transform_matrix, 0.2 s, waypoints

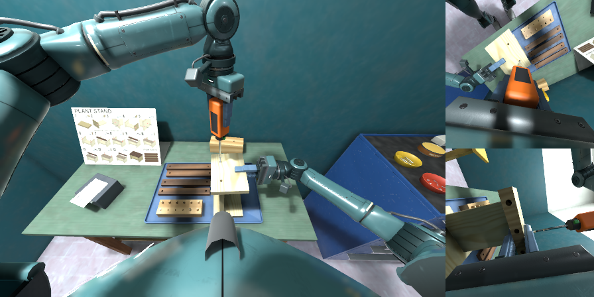R 420 -53 216, -4 100 -1, 0 1 100, 18. L 459 8 413, 0 0 -100, 70 71 0, 42. Base. Head 0 45. Camera 110 0 644, 71 0 -71, 0 -100 0
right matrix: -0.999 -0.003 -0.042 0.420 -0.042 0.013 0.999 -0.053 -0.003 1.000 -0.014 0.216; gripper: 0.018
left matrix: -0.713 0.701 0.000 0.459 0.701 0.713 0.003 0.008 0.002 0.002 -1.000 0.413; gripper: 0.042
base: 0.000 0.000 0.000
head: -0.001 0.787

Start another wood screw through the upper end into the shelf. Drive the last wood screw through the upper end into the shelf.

right matrix: -0.999 -0.012 -0.041 0.420 -0.041 0.041 0.998 -0.055 -0.010 0.999 -0.041 0.212; gripper: 0.000
left matrix: -0.713 0.701 0.000 0.458 0.701 0.713 0.003 0.008 0.002 0.002 -1.000 0.405; gripper: 0.032
